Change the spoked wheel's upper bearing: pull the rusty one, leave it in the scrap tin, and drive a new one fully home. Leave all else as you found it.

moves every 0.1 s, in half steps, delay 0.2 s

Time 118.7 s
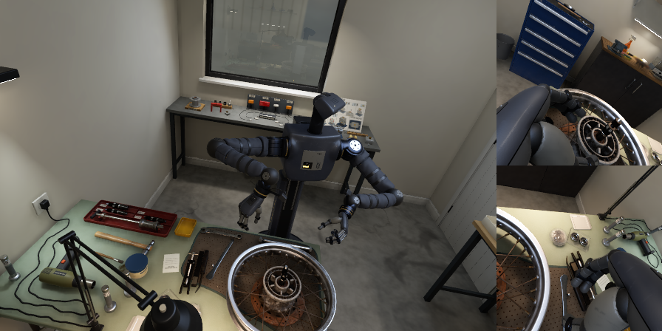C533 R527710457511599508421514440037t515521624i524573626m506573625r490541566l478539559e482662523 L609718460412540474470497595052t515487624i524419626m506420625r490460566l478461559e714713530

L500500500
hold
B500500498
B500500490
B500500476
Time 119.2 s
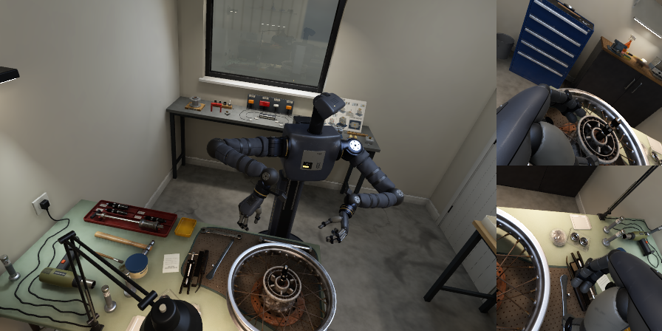C533 R527710457511599508421514440037t515521624i524573626m506573625r490541566l478539559e482662523 L609718461412540474470497595052t515487624i524419626m506420625r490460566l478461559e715713531

R496500501 L496500499 B500500462
B500500450
R495500504 B500500441
R497500503 B500500434
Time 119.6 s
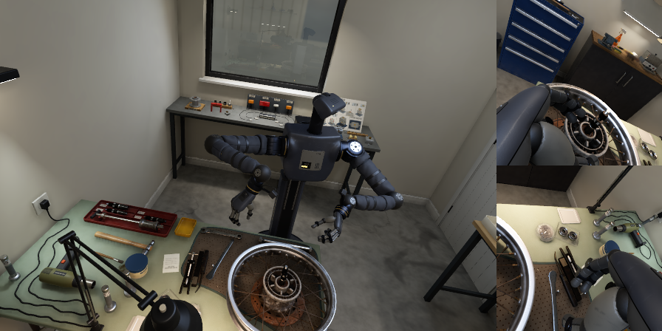C533 R515710464512599507416514447037t515521624i524573626m506573625r490541566l478539559e478662531 L598718461410540481479497598052t515487624i524419626m506420625r490460566l478461559e711713524

B500500429
L500498500 B500500427
B500500428
B500500432
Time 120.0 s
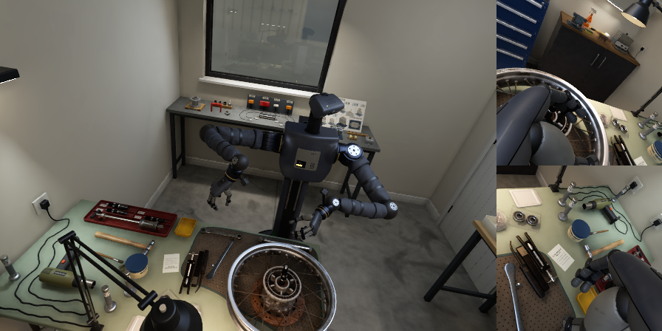C533 R490710485513599505407514465037t515521624i524573626m506573625r490541566l478539559e468662558 L570718465408540500499497600052t515487624i524419626m506420625r490460566l478461559e695713504

L501500502 B500500438
B500500446
B500500456
L504500499 B500500469
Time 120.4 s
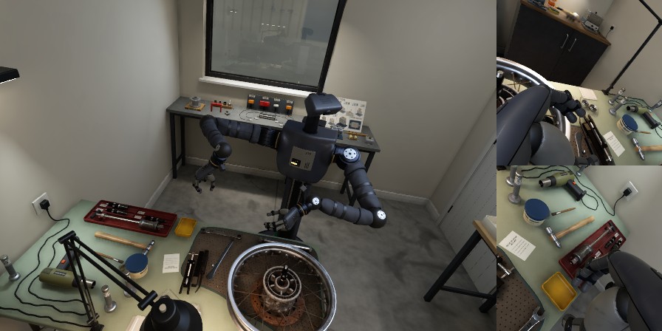C533 R471710510514599502402514485037t515521624i524573626m506573625r490541566l478539559e464662587 L545718474410540519520497598052t515487624i524419626m506420625r490460566l478461559e674713486

R503500497 B500500482
hold
R503498497 L503500497
hold
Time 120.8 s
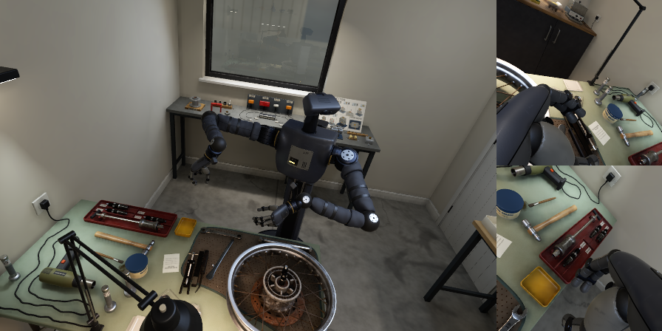C533 R464710522514599501401514493037t515521624i524573626m506573625r490541566l478539559e464662602 L535718480412540526528497596052t515487624i524419626m506420625r490460566l478461559e663713479

hold
hold
hold
R500492500e500492500 L500492500e500492500
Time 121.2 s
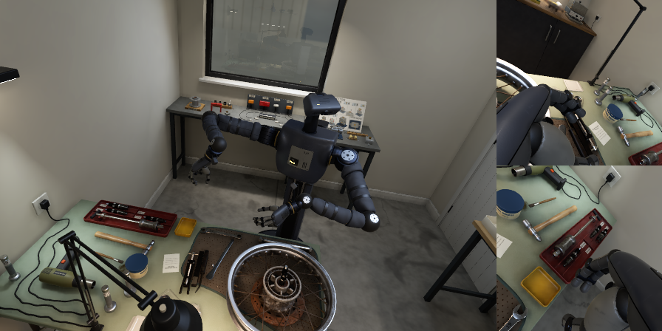C533 R465710521514599501401514493037t515521624i524573626m506573625r490541566l478539559e464662601 L536718479412540526527497596052t515487624i524419626m506420625r490460566l478461559e663713479

R502476499e500478500 L500478500e500478500
R502462499e500464500 L500462500e500464500
R501454502e500456500 L501452502e499456498
R501450502e500456500 L501450502e499454498
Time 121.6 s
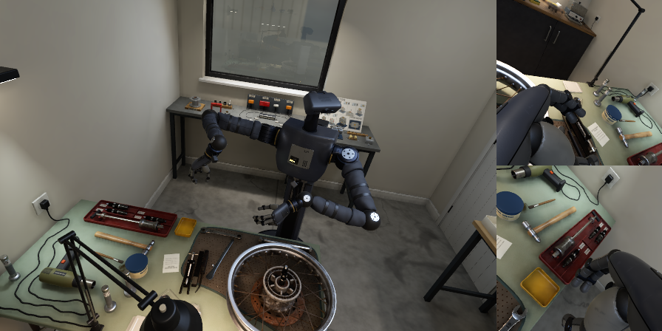C533 R465706521514599501401514493037t515521624i524573626m506573625r490541566l478539559e464659601 L536714479412540526527497596052t515487624i524419626m506420625r490460566l478461559e663711479

R500454500e500458500 L500456500e500456500
R500468500e500460500 L500466500e503462503
R500486500e500476500 L500484500e503478503
hold
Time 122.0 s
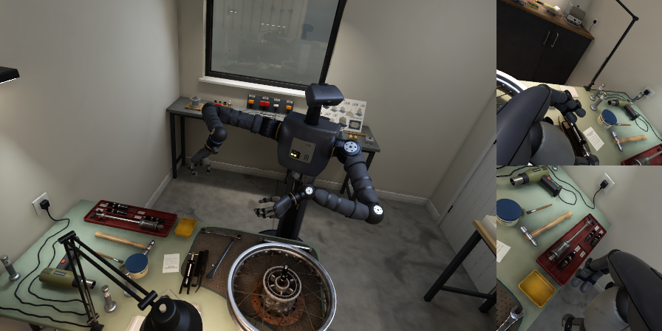C533 R465696521514599501401514493037t515521624i524573626m506573625r490541566l478539559e464650601 L536704479412540526527497596052t515487624i524419626m506420625r490460566l478461559e663701479

R500500500
hold
hold
hold
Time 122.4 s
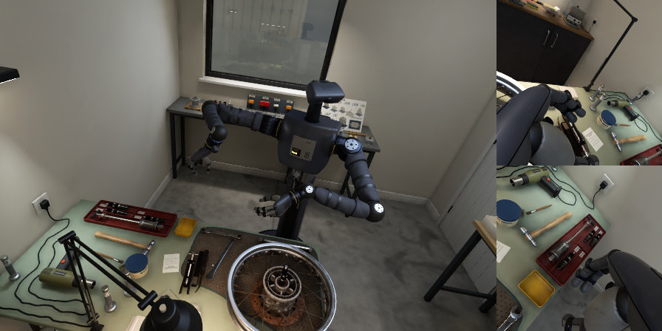C533 R465695521514599501401514493037t515521624i524573626m506573625r490541566l478539559e464647601 L536703479412540526527497596052t515487624i524419626m506420625r490460566l478461559e663698480

Rt500498501i500503501m500497499
Rt500489502i498513502m499484490
Rt500477501i496525500m499476474
Rt500472498i493528497m500475459
Rt500477497i494520496m502487461
Ri495510497m502495477
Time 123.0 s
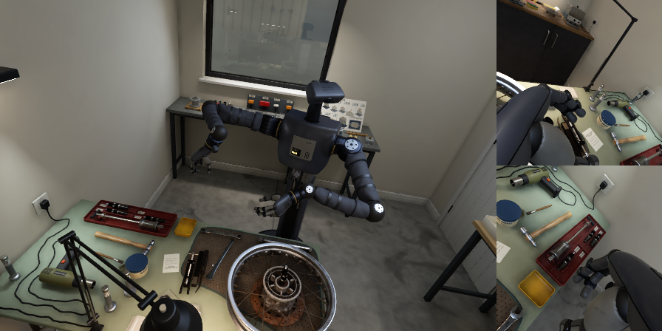C533 R465695521514599501401514493046t515511626i522586628m504557614r490541566l478539559e464647601 L536703479412540526527497596052t515487624i524419626m506420625r490460566l478461559e663698480

Rm500498492
Ri499501500m500500497
hold
hold
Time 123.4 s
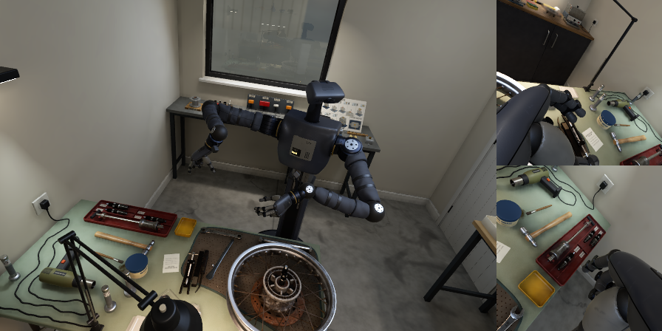C533 R465695521514599501401514493072t515488623i515606624m507543577r490541566l478539559e464647601 L536703479412540526527497596052t515487624i524419626m506420625r490460566l478461559e663698480

R506512498500492500500t500503501i500496501
R514528497498482501500t500511502i500489502
R526550496497468503500t500511501i500489501
R535572492497454505500t500512500i500486496
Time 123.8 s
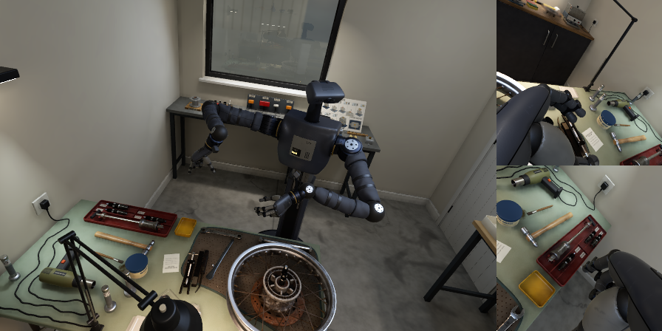C533 R465696521514599501401514491071t515488623i515605624m507544575r490541566l478539559e464647602 L536703479412540526527497596052t515487624i524419626m506420625r490460566l478461559e663698480

R545592489496442506500t500509497i500488491
R554606486493432504500t500510491i501486483
R556612486493428504500t501513483i501489486e500530506
R557614487493428504500i501490492
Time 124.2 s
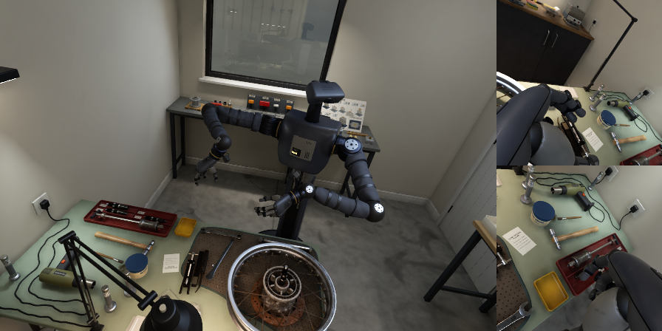C533 R472711519510599503410510458048t515503624i515587621m507544575r490541566l478539559e463653605 L536703479412540526528497596052t515487624i524419626m506420625r490460566l478461559e663698480

R559612487493428504500t501511490i501491498
R557610487494428506500t500510496i500495499
R549600488496436506500t499504499i500497499m500500499l501500500
R539582491495448504500t500509497i502489496m500500497r500500498l501500498e501522470
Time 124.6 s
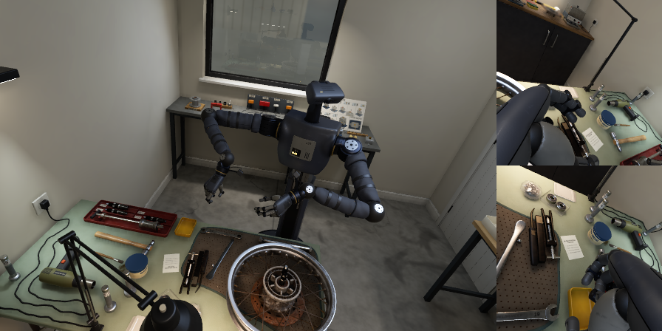C533 R485736516504600503445505417027t517516608i517573608m507544575r490541566l478539559e463660604 L536703479412540526527497596052t515487624i524419626m506420625r490460566l478461559e663698479

R527558493494464502500t500501500i500499501m500499500r500499500l501500500
R518536496496476501500i500501501
R508516499t501499501r500500501
R502504499l500500501
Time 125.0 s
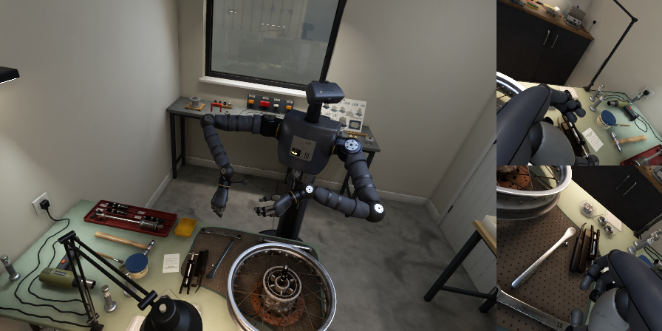C533 R494754514500600500482500402013t516526605i518564606m507544573r490540565l479539558e463666598 L536703479412540526527497596052t515487624i524419626m506420625r490460566l478461559e663698479

R500500500500500500500
Rm500501500
hold
R500500500
R500508500
R498518501
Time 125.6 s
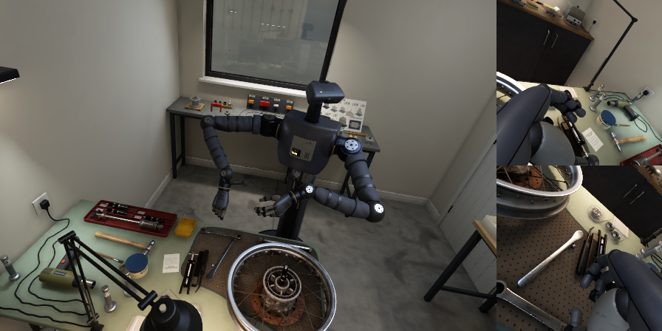C533 R495757514500600500487500401016t517525606i517569608m507544574r490540566l479539560e463667598 L536703479412540526527497596052t515487624i524419626m506420625r490460566l478461559e663698479

R498532501
R496548501
R494564502
R494572502
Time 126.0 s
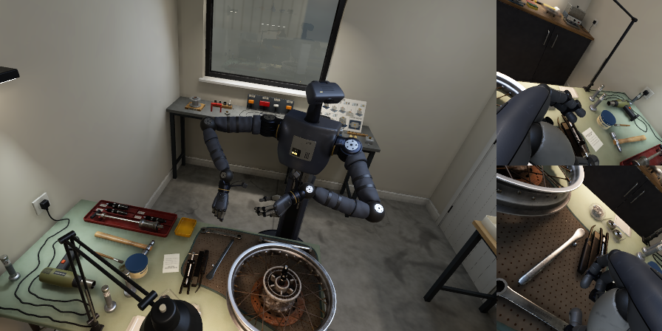C533 R495760514500600500487500401017t517525606i517569608m507544574r490540566l479539560e463669597 L536703479412540526527497596052t515487624i524419626m506420625r490460566l478461559e663698479

R495576504e509542482
R495576504e511542482
R494568502500502500500
R497556503
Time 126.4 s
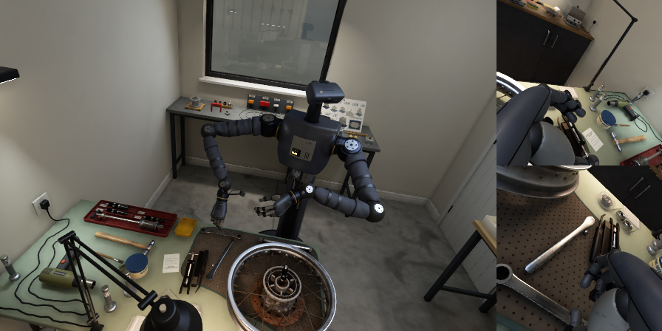C533 R493776514500600500487500401017t517525606i517569608m507544574r490540566l479539560e464678593 L536703479412540526527497596052t515487624i524419626m506420625r490460566l478461559e663698479

R498542501
R498530501
R498520501
R501512502
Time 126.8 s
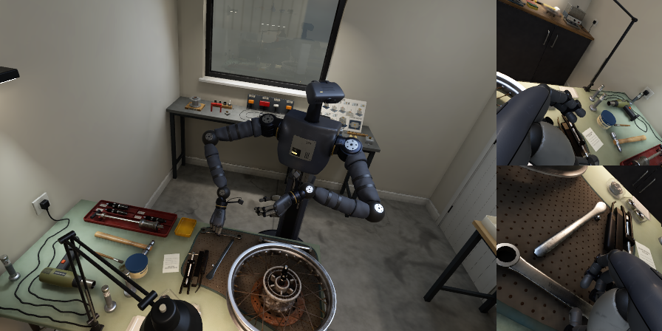C533 R493789515500600501486501401017t517525606i517569608m507544574r490540566l479539560e467686590 L536703479412540526527497596052t515487624i524419626m506420625r490460566l478461559e663698480

R500506500
R500504500
hold
hold
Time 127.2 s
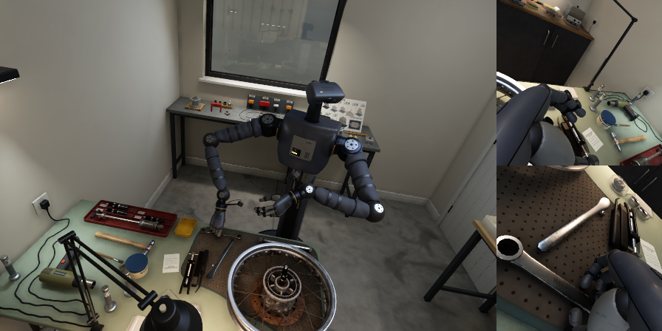C533 R492793515500600500486500401016t517525606i517569607m507544574r490540566l479539560e468688590 L536703479412540526527497596052t515487624i524419626m506420625r490460566l478461559e663698479

Rt500504500i500497501
Rt500505500i500496501
Ri500496501
Ri500495500
Rt500497500i501495500
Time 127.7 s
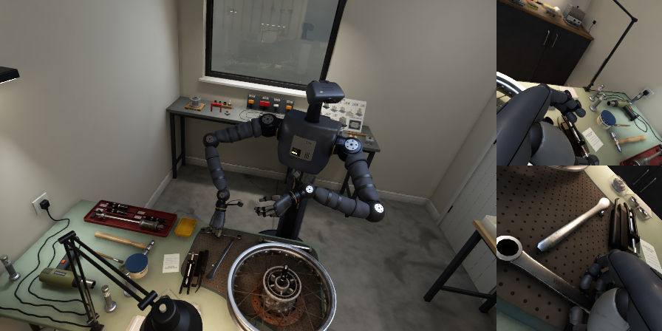C533 R492793515500600500486500401013t517528606i517567608m507544574r490540566l479539560e468689590 L536703479412540526527497596052t515487624i524419626m506420625r490460566l478461559e663698480

Ri501495500
Ri501495500
Rt500502499i500499499
Rt500505498i500498498m500500497r500500497l500500498
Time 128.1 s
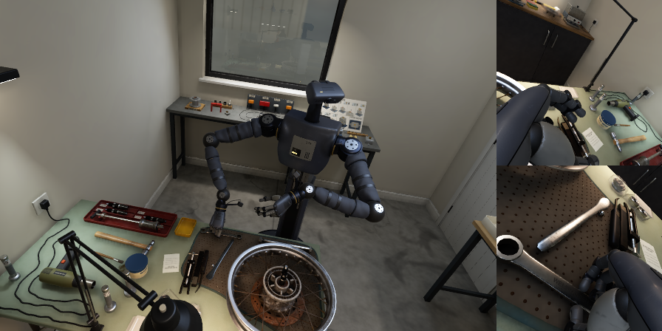C533 R492793515500600500486500401011t517527606i518563608m507544574r490540566l479539560e468689590 L536703479412540526527497596052t515487624i524419626m506420625r490460566l478461559e663698480

Rt500507498i500496498l501500497
Rm500500497r500500497
Rt501505499i501494498m500500497r500500497l501501497
Rm500500497r500500497
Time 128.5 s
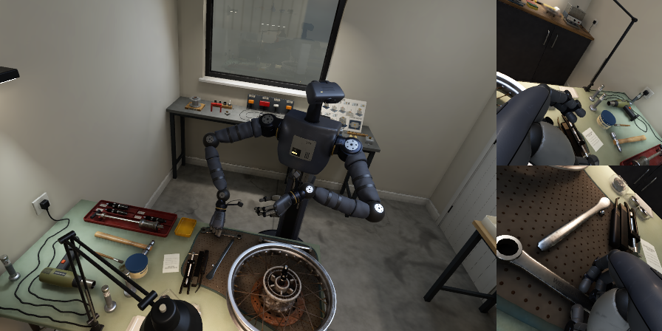C533 R492793515500600500486500401008t517530605i518561607m507544572r490540564l479539558e468689590 L536703479412540526527497596052t515487624i524419626m506420625r490460566l478461559e663698480

Rt501505499i501493498m500500497l500500498
Rm500500497r500500497l500500498
Rt500504498i501494498m500500497l500500498
hold
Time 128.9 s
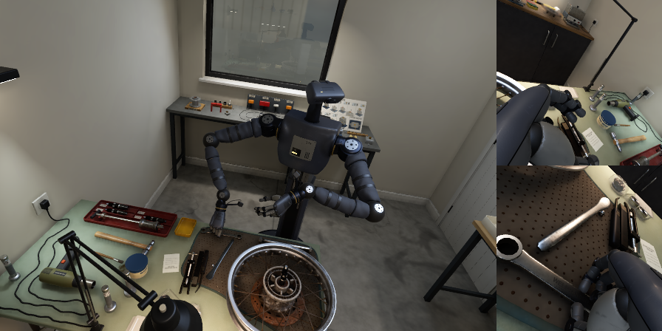C533 R492793515500600500486500401006t518531606i518561607m507544569r490540561l479540555e468689590 L536703479412540526527497596052t515487624i524419626m506420625r490460566l478461559e663698479

Rt500505497i501492496m500500497r500501498l500501498
R500500500t500508496i502489495
R500498500i502489494m500501498r500501498
R500494500t500508496m500501498r500501499l500501499
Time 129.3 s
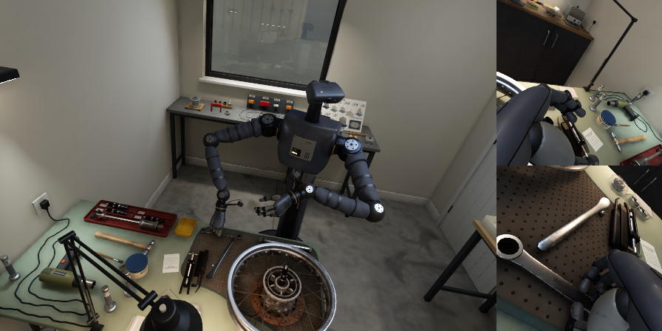C533 R492793515500600500486500401006t518532606i518561608m507544565r490540559l479540553e468688590 L536703479412540526527497596052t515487624i524419626m506420625r490460566l478461559e663698480

R500492500
R500486500
R500484500i502490495r500501499
R500484500t500507496i501492497
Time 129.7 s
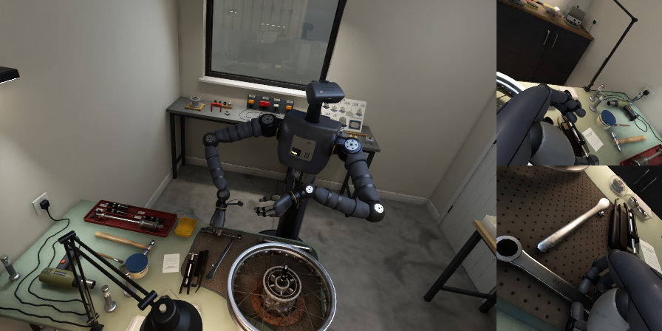C533 R492792515500600500486500401006t518532606i518560607m507545563r490541557l478542551e468688590 L536703479412540526527497596052t515487624i524419626m506420625r490460566l478461559e663698479

R499486498t500504497i501495499m500500501r499501500
R499490498t500502498i501498500m500499503r500500502l501499502
Rm500499504r500499503l501499503
R501498502i500497499m500499504r500499503l501499503
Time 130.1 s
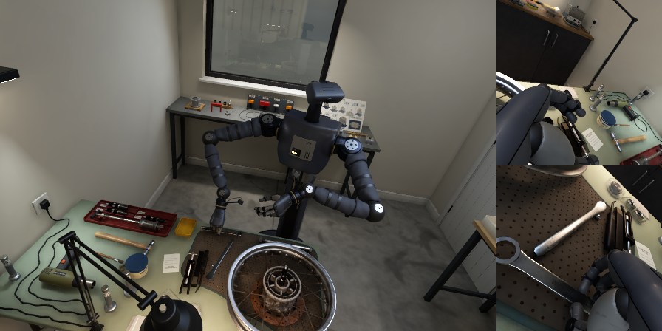C533 R492789515500600500486500401006t518532607i518559607m507545563r490542556l478542551e467686591 L536703479412540526527497596052t515487624i524419626m506420625r490460566l478461559e663698479

Rm500500503r500499503l500499502
Rm500500502
R500498500m500500502l500499501
hold
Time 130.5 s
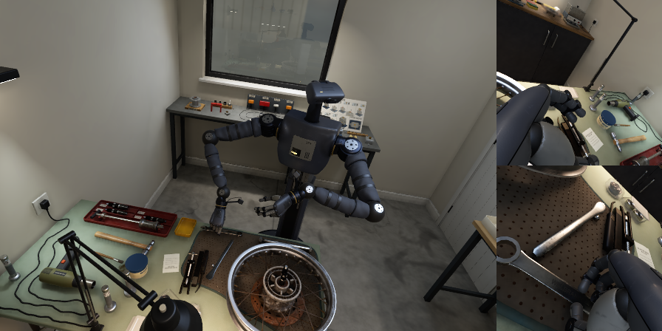C533 R492788515500600500486500401006t518532607i518560608m507544567r490541559l479541554e467685591 L536703479412540526527497596052t515487624i524419626m506420625r490460566l478461559e663698479

Lt500503501i500496501m500498501r500500501
Lt500510501i499488501m499492501r500501514l501501504
Lt500519500i498480500m499483501r498489540l501500525
Lt500521498i497481498m498478499r497455554l497477546
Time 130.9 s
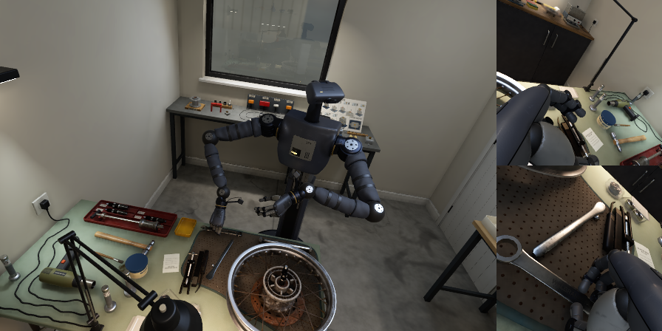C533 R492788515500600500486500401006t518531607i518560608m507544569r490541561l478540555e467685591 L536703479412540526527497596053t515488624i524419626m506419625r490460566l478461559e663698479

Lt500516498i498487497m498482499r497439541l492442540
Lr499449517l492437518
Lr501471500l496460499
Lr501487498l500485495
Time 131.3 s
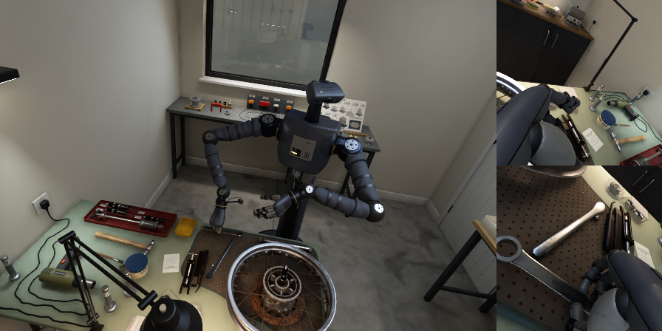C533 R492788515500600500486500401006t518531607i518560608m507544569r490541561l478540555e467685591 L536703479412540526527497596096t515509624i521398625m505397626r487424622l476440606e663698479

Ll500494497
hold
hold
hold
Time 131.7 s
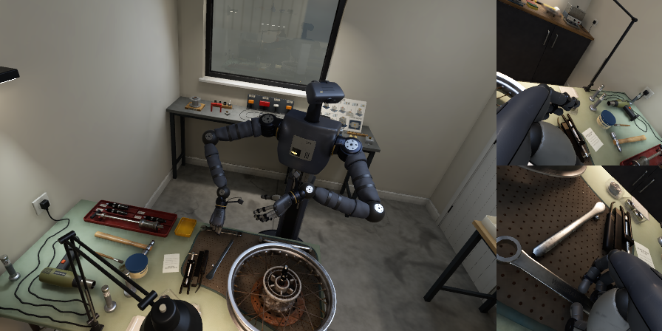C533 R492788515500600500486500401006t518531607i518560608m507544569r490541561l478540555e467685591 L536703479412540526527497596096t515512623i521398625m504394625r488394622l472398604e663698479

hold
R500494500 L504502499491504497500t500487502i500506500m500508500r500508500l501506503
R500488500 L506504500480508490500t500483502i500509500m500512500r500512500l501509505
R500478500e494482502 L508506499464512480500t500485501i500509500m500512500r500511500
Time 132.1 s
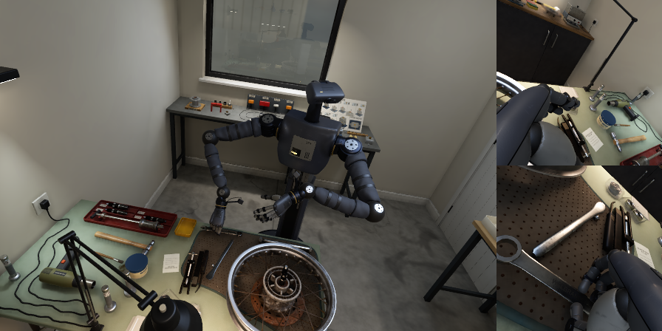C533 R492788515500600500486500401006t518531607i518560608m507544569r490541561l478540555e467685591 L536703479412540526527497596096t515512623i521398625m504394625r488393622l471396602e663698479

R500468500e492474503 L510508499449518473500t500490500i500509500m500512500r500511500l500507503
R500462500t499502497e492472507 L513512496434524467500t500491500i500510500m500512500r500511500l500508503
R503458501e492472509 L516514497424528462500t500488500i500510500m500512500r500511500l500509502
R503456501e493472511 L516516497421530459500t500489500i500509500m500512500r500511500l500515501
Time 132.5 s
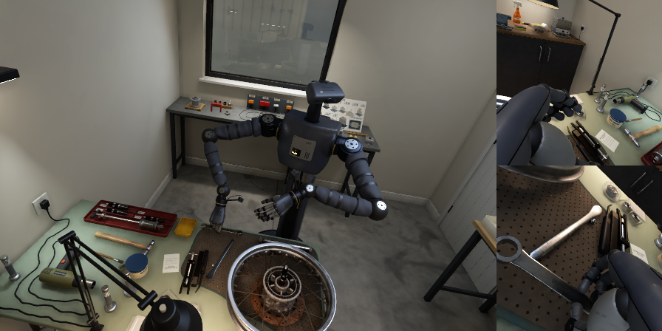C533 R492784515500600500486500401006t518531607i518560608m507544569r490541561l478540555e466682592 L538705479421558521538518591072t515495625i521408626m504408625r488407622l472405607e664691477

R500456500e494472513 L517516494422530456500t500491500i500511500m500512500r500512500l500512500
R500456500e494472513 L519516494422532454500t500491500i500511500m500511500r500512500l500511500
R500456500t500504497i501495498m500500499e494470513 L519516494424532454500t500497499i500503499m500501499r500507500l500504500
R503456497500502500500t500506497i501493498r500501499l501501499e496476508 L521516493425534453500t501485496i500508498m500505498r500504500l500504500
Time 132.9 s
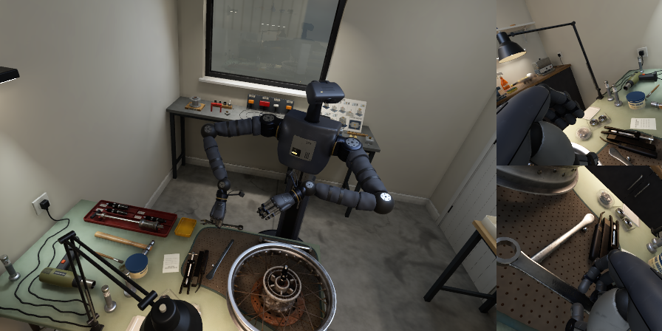C533 R492774515500600500486500401006t517531607i518560608m507544569r490541561l478540555e464676594 L542710476446584493566548559045t515482625i521421626m504423625r488421622l472421609e663678472

R508454493500504500500e497480505 L520514491425536453500t500499500i500503500m500501500
R515456487500508500500t500508496i501492497m500500498r500501498e497484499 L522516489425536453500t501488498i500509499m500505500
R522454478500514500500e501490483 L522514491427536451500t499505502i500500501m500501501
R532454470500520500500e503492465 L522514491429536450500
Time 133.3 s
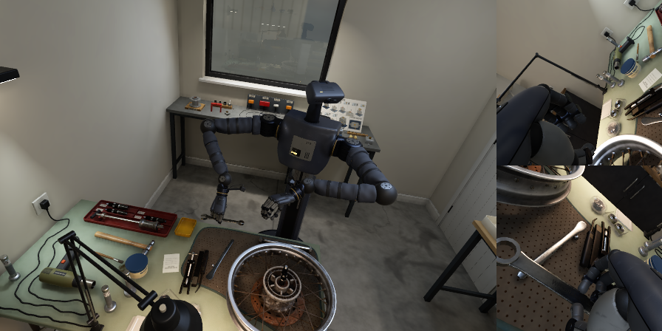C533 R493765514500600500484500401006t517531607i518560608m507544568r490541560l479540555e463671596 L547713473469583453591540510026t516471623i521431625m504429624r488429622l472427609e659664470

R537456467500522500500e506494454 L522514489431538449500
R539456464500524500500m500500499l500500499e508494447 L522512489432540449500t500503500
R538456462500526500500e508496442 L522510489432540449500i500499500e472460505
R540454461500526500500e513494439 L522510489434542446500e488490502
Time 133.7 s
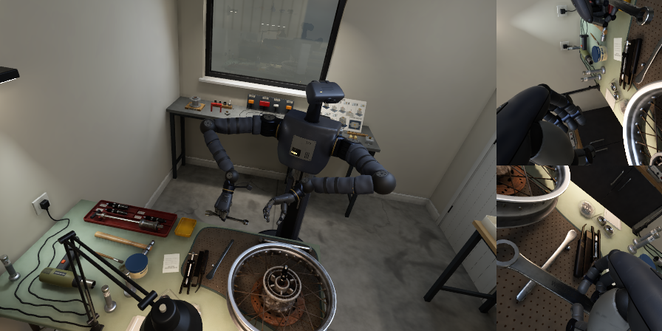C533 R499755508500600500471500404005t517531607i518559608m507544566r490542559l479541554e464669590 L552716469478556420596497471030t515475625i521431626m504430625r488429622l472427609e651650470

R541456463500524500500e519490437 L522512489434544446500e504510499
R541456463500524500500e520488434 L522512491436544446500e513522496
R541454463500524500500 L522510491437546445500e524528496
R540454461500524500500 L520508491440548446500e531528498
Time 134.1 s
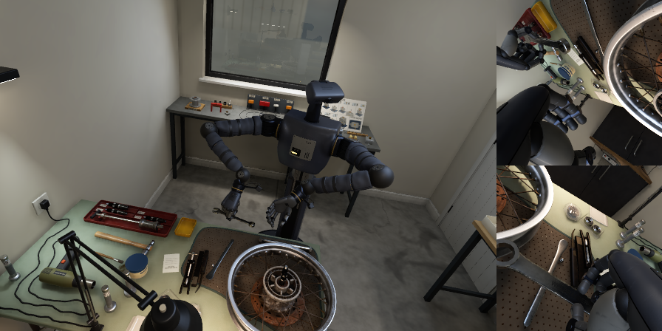C533 R508745500501600500453500412005t517531607i518559608m507544566r490542559l479541553e466667576 L556717466465522409571443459031t515476624i521430626m504430625r488429622l472427609e648646471

R540456461500526500500 L518508492442548446500e532528500
R541456463500526500500 L515506493448544452500e528522501
R537456465503524501500 L513506494457536459500e515506501
R534460468501520502500 L509504497469526470500e509500501
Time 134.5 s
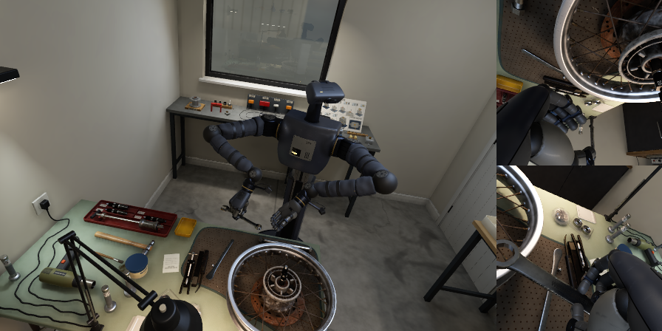C533 R517735492501600499437500423005t517531607i518560608m507544566r490542559l479541553e473665562 L560718465438501421527406477031t515476624i521430626m504430625r488429622l472427609e655652470

R530466475500518500500 L504502499481518481500e511510503
R520476483500514500500 L501502502491508490500
R511484488500508500500
R504492494 L500498500
